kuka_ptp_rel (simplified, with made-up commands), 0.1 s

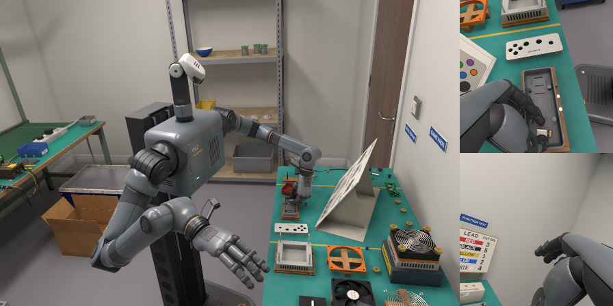R joints -14 39 42 133 -141 58 -150, 499 -417 361, 68 -2 -74, 66 -42 62, 96, tips 17 -13 122, 29 106 123, 6 107 125, -18 107 121. L joints -7 63 -9 98 -101 82 143, 341 338 34, -51 16 -84, -53 72 46, 5, tips 17 -31 123, 25 -60 125, 6 -44 67, -13 -41 59. Torso joints 693. Base. Camera 759 -889 910, -46 77 -44, 87 48 -8

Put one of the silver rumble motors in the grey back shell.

L: GRIP(8.1)
